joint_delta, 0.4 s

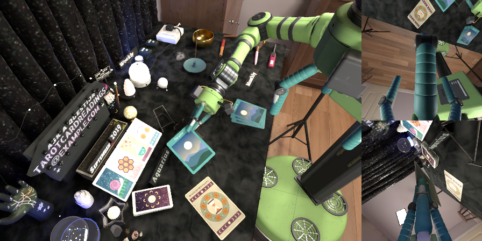R joints 19 70 -37 116 35 -14 117, 554 -240 128, 83 47 -32, -23 -24 -94, 4. L joints 144 -6 -132 42 -24 107 -143, 477 18 456, 0 0 -100, 0 -100 0, 102. Torso joints 651. Camera 733 127 715, -23 -56 -80, -91 40 -2

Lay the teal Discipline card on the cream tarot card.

R517297489508437339513496 L500501500501500500500500
